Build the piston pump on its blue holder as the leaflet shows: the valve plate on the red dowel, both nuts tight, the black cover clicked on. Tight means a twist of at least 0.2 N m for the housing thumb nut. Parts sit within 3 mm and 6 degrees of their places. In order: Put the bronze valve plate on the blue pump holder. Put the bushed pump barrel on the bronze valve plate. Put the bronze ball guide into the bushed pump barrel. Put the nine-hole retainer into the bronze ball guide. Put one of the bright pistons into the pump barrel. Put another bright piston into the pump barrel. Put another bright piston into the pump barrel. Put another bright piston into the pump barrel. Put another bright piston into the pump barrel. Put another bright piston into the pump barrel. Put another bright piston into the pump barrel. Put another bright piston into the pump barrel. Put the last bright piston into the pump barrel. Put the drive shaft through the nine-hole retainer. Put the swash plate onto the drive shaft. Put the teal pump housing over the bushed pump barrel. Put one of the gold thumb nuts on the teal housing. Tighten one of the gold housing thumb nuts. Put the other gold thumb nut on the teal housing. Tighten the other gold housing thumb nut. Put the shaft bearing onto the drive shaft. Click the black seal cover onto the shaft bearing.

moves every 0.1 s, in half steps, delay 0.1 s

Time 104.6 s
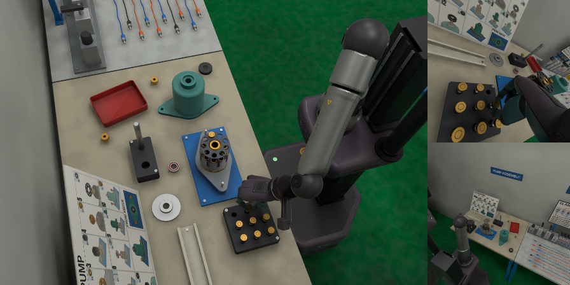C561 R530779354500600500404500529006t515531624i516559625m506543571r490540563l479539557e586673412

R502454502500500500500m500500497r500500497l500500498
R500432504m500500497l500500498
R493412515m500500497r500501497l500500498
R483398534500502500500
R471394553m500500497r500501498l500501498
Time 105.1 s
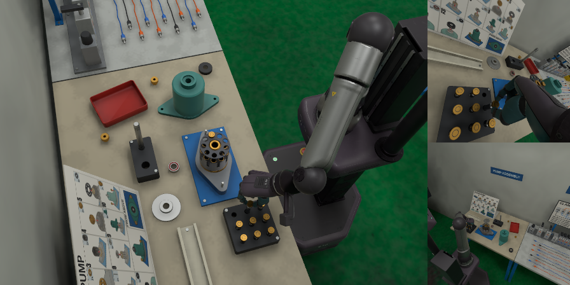C561 R530769354500600500404500529006t515531624i516559625m506544567r490540559l479540553e590671417

R461396572500504500500
R454404583
R449412593500504500500t502511497m500501499r499501499l500501499
R445422598
R441432602500504500500
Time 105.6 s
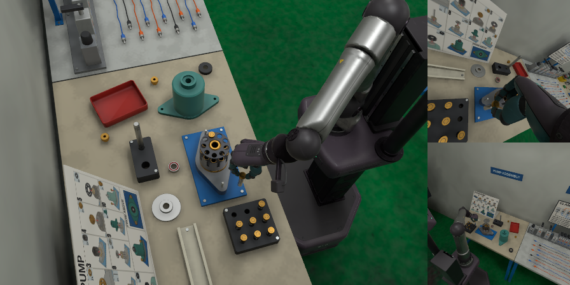C561 R522749368500600500405500531006t515531624i516559625m506544564r490541557l478541551e601669429

R447454595r500501499
R454480583
R467504559
R481518536
R492520517
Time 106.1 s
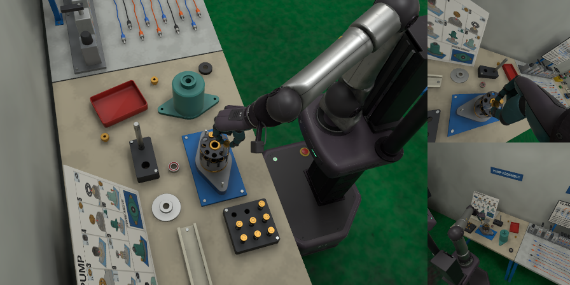C561 R512741385500600500405500533006t516531624i516559625m506545563r490543556l478541551e607669433

hold
hold
hold
R502500502
hold
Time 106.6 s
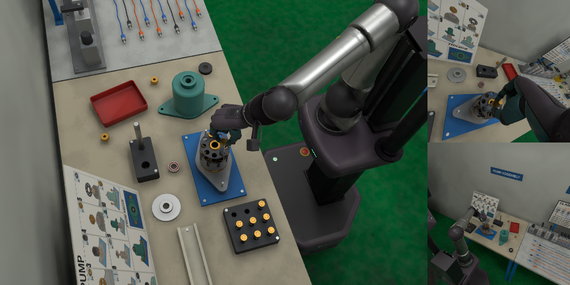C561 R511744387500600500405500533006t516531624i516559625m506545563r490543556l478541551e606669433

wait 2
R500504504
R500512504502500498500
R498520504
R500526502
R500536502
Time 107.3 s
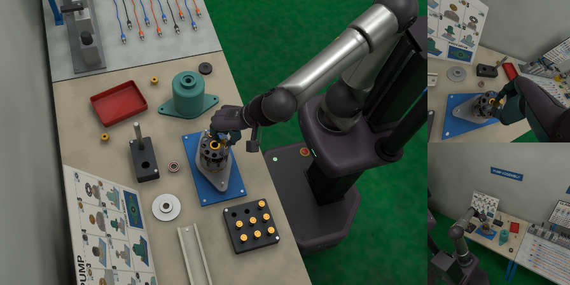C561 R511745387501600500405501533006t516531624i516559625m506545563r490543556l478541551e605669432

R500542502
R500548502
R500550502
R502542502
R502532502
